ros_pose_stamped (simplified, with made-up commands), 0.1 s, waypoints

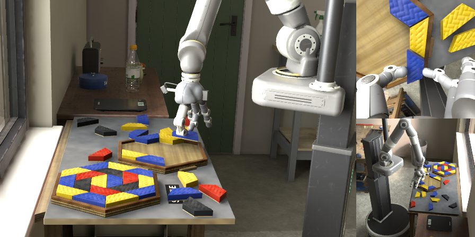R 364 164 909, 0 0 -100, -4 -100 0, 33, tips 0 -30 158, 30 115 165, 0 26 160, -30 115 165. Base. Camera -270 1809 1465, 36 -89 -28, -92 -39 5
pose: {position: {x: 0.3645, y: 0.1637, z: 0.9086}, orientation: {x: 1.000, y: -0.018, z: 0.002, w: 0.000}}
gripper: {position: 0.0335}
thumb: {thumb_x: 0.0000, thumb_y: -0.0305, thumb_z: 0.1576}
index: {index_x: 0.0303, index_y: 0.1150, index_z: 0.1650}
middle: {middle_x: 0.0000, middle_y: 0.0263, middle_z: 0.1597}
ring: {ring_x: -0.0303, ring_y: 0.1150, ring_z: 0.1650}
base: {forward: 0.0000, left: 0.0000, turn_left: 0.000}

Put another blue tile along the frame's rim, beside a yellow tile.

pose: {position: {x: 0.3608, y: 0.1622, z: 0.9077}, orientation: {x: 1.000, y: -0.018, z: -0.001, w: 0.001}}
gripper: {position: 0.0297}
thumb: {thumb_x: 0.0000, thumb_y: -0.0294, thumb_z: 0.1570}
index: {index_x: 0.0303, index_y: 0.1146, index_z: 0.1653}
middle: {middle_x: 0.0000, middle_y: 0.0248, middle_z: 0.1585}
ring: {ring_x: -0.0303, ring_y: 0.1146, ring_z: 0.1653}
base: {forward: -0.0005, left: 0.0000, turn_left: -0.001}
